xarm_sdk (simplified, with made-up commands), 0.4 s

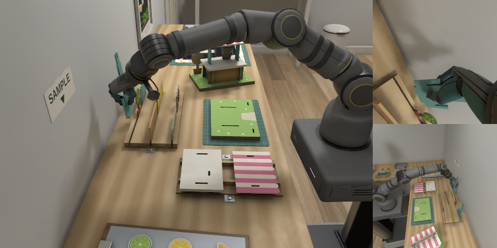R 674 -12 947, -5 -47 -88, 100 -6 -2, 0, tips 13 32 104, 18 44 105, 3 45 105. Base. Camera 516 774 1385, 0 -84 -55, -100 1 -1
arm.set_servo_cartesian([673.6, -12.2, 946.7, -178.5, 28.1, 87.3])
arm.set_gripper_position(0)
arm.move_thumb(13.0, 32.1, 104.2)
arm.move_index(18.0, 44.1, 105.4)
arm.move_middle(3.2, 45.1, 105.1)
base.move(0.0, 0.0, 0.0)

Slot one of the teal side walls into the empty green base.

arm.set_servo_cartesian([639.3, -16.8, 948.5, -176.3, 29.5, 98.8])
arm.set_gripper_position(4)
arm.move_thumb(13.9, 41.8, 101.0)
arm.move_index(17.2, 37.4, 102.9)
arm.move_middle(3.4, 42.2, 103.8)
base.move(-0.1, -0.1, 0.0)
